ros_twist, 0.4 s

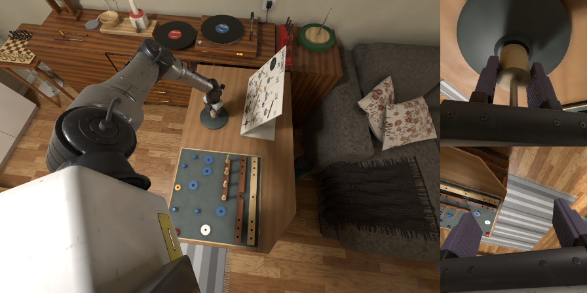R 546 -251 514, 0 0 -100, 0 -100 0, 94. L 381 579 70, 0 0 -100, 44 -90 0, 39. Base. Head 66 68. Camera 183 52 907, 16 35 -92, 91 -41 0

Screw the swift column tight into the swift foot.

right_twist: {linear: {x: 0.000, y: 0.000, z: 0.000}, angular: {x: 0.00, y: 0.00, z: 0.00}}
right_gripper: {position: 0.094}
left_twist: {linear: {x: 0.000, y: 0.000, z: 0.000}, angular: {x: 0.00, y: 0.00, z: -0.54}}
left_gripper: {position: 0.054}
cmd_vel: {linear: {x: 0.000, y: 0.000}, angular: {z: 0.000}}
head: {pan: 0.00, tilt: 0.00}
